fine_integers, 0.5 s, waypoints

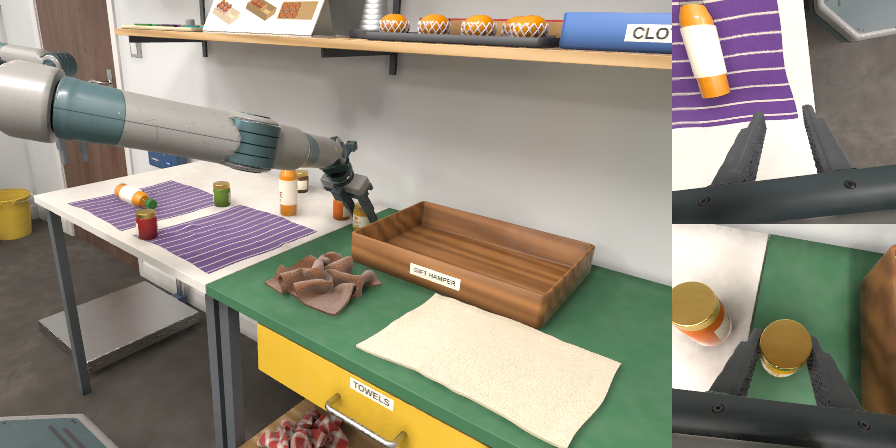R 900 -390 36, 61 0 -79, 0 -100 0, 51. L 455 334 147, 0 -1 -100, -100 2 0, 45. Base. Camera -195 -1180 529, 72 59 -36, 64 -77 3
90045,-38966,3563,-29709,-28,-10125,5096,45540,33440,14731,21967,-22417,120,4471,0,0,0

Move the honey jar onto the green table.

90079,-38974,3269,-29710,-30,-10162,6596,45569,33456,14712,21964,-22416,113,4471,-5,-3,-4
